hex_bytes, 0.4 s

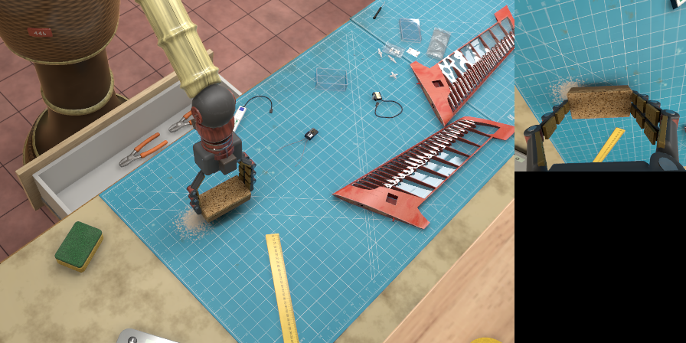R 12 1146 677, 9 99 -12, 82 -1 57, 116. Camera 2094, 7 84 54, 100 -8 0

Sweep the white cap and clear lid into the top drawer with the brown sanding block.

78F80894180780380D328
